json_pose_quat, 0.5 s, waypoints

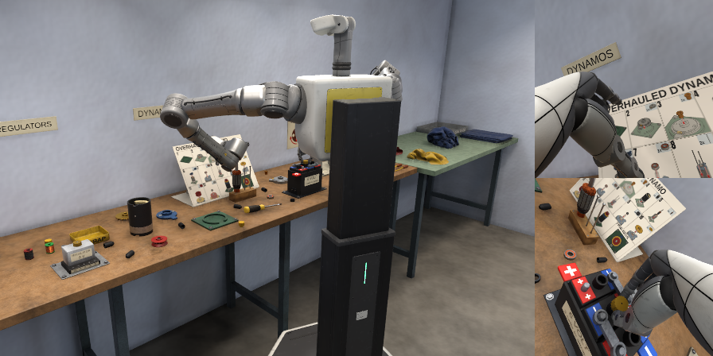R 602 -160 963, -1 0 -100, 60 80 0, 8, tips 16 35 133, 17 70 135, 7 48 68, -11 47 60. L 638 329 1040, 71 12 -69, -56 -49 -67, 73, tips 9 10 133, 17 -110 135, 7 -47 80, -11 -44 71. Base. Camera -1271 824 1538, 88 -36 -30, -38 -93 1
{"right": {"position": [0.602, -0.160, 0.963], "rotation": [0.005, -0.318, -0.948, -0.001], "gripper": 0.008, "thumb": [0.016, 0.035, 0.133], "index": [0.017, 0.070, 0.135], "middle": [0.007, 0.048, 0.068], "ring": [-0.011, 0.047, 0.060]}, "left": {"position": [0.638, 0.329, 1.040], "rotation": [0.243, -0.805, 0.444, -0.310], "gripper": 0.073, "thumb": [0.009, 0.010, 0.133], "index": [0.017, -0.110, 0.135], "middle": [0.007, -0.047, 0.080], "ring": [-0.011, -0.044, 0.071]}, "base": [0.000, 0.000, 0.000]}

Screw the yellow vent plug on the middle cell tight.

{"right": {"position": [0.598, -0.162, 0.963], "rotation": [0.002, -0.792, -0.610, -0.002], "gripper": 0.000, "thumb": [0.017, 0.052, 0.127], "index": [0.020, 0.050, 0.129], "ring": [-0.011, 0.046, 0.060]}, "left": {"position": [0.638, 0.328, 1.040], "gripper": 0.072, "index": [0.017, -0.112, 0.134], "ring": [-0.011, -0.043, 0.071]}, "base": [0.000, 0.000, -0.001]}
